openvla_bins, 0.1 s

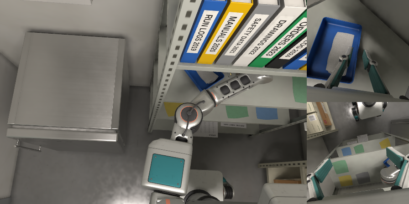R 539 80 762, -6 27 96, -100 -5 -5, 144. L 302 -192 1179, -41 -32 86, 83 -53 20, 30. Camera 1258, 6 -27 -96

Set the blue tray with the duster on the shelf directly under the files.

128 128 128 128 128 128 255 134 140 122 128 128 128 62
